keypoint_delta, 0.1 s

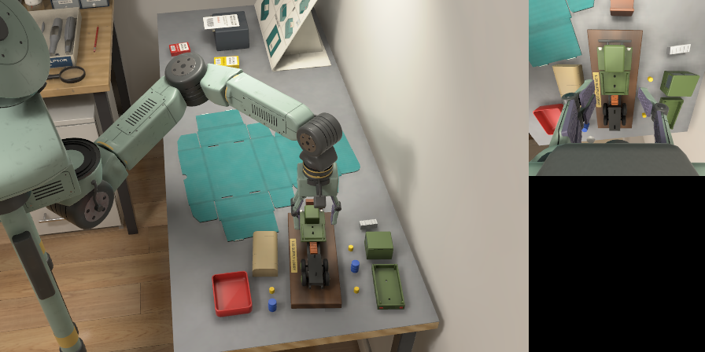R 96 1076 977, 1 100 0, 100 -1 1, 70. Base. Camera 1183, -1 69 72, 100 2 0

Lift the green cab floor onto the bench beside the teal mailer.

R497520501498499499498501499 B500500500
